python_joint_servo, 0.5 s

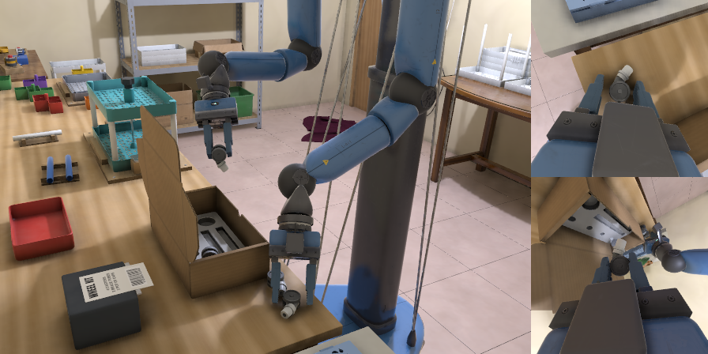R joints -12 -13 111 38 -73 130, 405 -10 188, 26 66 -71, -88 46 11, 33. L joints 0 -9 79 -43 -53 78, 421 335 20, 36 54 -76, 83 -55 0, 53. Torso joints 798. Base. Camera 856 961 617, -46 -78 -42, -87 50 2
right.servo_j([-0.216, -0.226, 1.932, 0.665, -1.274, 2.262])
right.gripper.move(0.033)
left.servo_j([-0.006, -0.163, 1.370, -0.747, -0.926, 1.368])
left.gripper.move(0.053)
torso.move(0.798)
base.move(0.000, 0.000, 0.000)

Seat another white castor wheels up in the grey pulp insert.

right.servo_j([-0.264, -0.175, 1.851, 0.660, -1.190, 2.275])
right.gripper.move(0.023)
left.servo_j([0.000, -0.162, 1.374, -0.731, -0.927, 1.352])
left.gripper.move(0.026)
